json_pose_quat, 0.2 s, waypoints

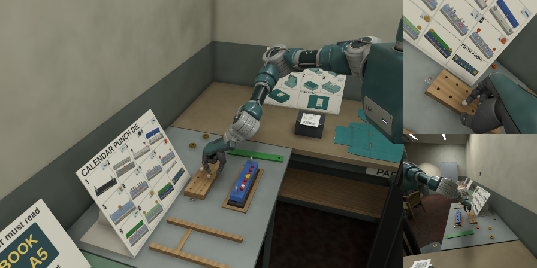R 504 -243 872, 0 1 -100, 88 -47 -1, 9, tips 15 30 124, 15 64 125, 7 44 69, -10 41 61, -21 40 56. Base. Camera 676 831 1632, -10 -87 -49, -99 12 0
{"arm": {"position": [0.504, -0.243, 0.872], "rotation": [0.005, -0.857, -0.515, -0.003], "gripper": 0.009, "thumb": [0.015, 0.030, 0.124], "index": [0.015, 0.064, 0.125], "middle": [0.007, 0.044, 0.069], "ring": [-0.010, 0.041, 0.061], "little": [-0.021, 0.040, 0.056]}, "base": [0.000, 0.000, 0.000]}

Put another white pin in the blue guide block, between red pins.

{"arm": {"position": [0.521, -0.257, 0.846], "rotation": [0.004, -0.855, -0.519, -0.005], "gripper": 0.010, "thumb": [0.015, 0.029, 0.124], "middle": [0.007, 0.043, 0.072], "ring": [-0.010, 0.040, 0.065], "little": [-0.022, 0.040, 0.059]}, "base": [0.001, 0.000, 0.000]}
